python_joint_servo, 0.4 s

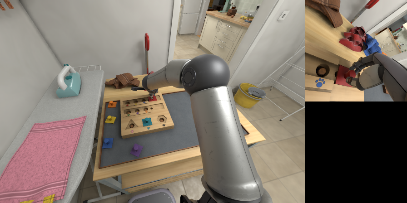R joints 132 3 15 85 -72 -34 89, 619 -126 919, 1 -1 -100, 90 -44 1, 13, tips 13 25 104, 20 51 106, 5 51 105, -8 36 46. Torso joints 728. Base. Head -12 47. Camera 129 -18 1401, 67 -15 -73, -21 -98 0
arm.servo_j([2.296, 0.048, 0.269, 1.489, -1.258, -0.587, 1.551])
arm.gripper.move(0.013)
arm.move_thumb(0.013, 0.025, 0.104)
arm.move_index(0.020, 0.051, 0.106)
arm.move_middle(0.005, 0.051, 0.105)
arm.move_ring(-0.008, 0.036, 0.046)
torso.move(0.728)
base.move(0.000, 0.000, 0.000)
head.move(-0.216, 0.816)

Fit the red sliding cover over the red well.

arm.servo_j([2.265, -0.070, 0.333, 1.419, -1.192, -0.660, 1.587])
arm.gripper.move(0.000)
arm.move_thumb(0.013, 0.035, 0.102)
arm.move_index(0.019, 0.044, 0.103)
arm.move_middle(0.005, 0.045, 0.103)
